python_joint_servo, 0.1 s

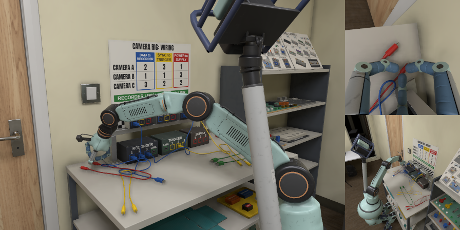R joints -34 38 56 -20 45 82, 652 385 884, 51 17 -85, 69 -67 28, 15, tips 0 -16 132, 13 7 131, -13 8 131. Torso joints 91. Base. Camera -403 773 1296, 77 -61 -20, -62 -79 0
arm.servo_j([-0.595, 0.670, 0.977, -0.348, 0.779, 1.425])
arm.gripper.move(0.015)
arm.move_thumb(0.000, -0.016, 0.132)
arm.move_index(0.013, 0.007, 0.131)
arm.move_middle(-0.013, 0.008, 0.131)
torso.move(0.091)
base.move(0.000, 0.000, 0.000)

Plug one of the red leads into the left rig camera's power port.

arm.servo_j([-0.541, 0.615, 1.072, -0.187, 0.677, 1.164])
arm.gripper.move(0.018)
arm.move_thumb(0.000, -0.017, 0.132)
arm.move_index(0.015, 0.008, 0.132)
arm.move_middle(-0.015, 0.008, 0.132)
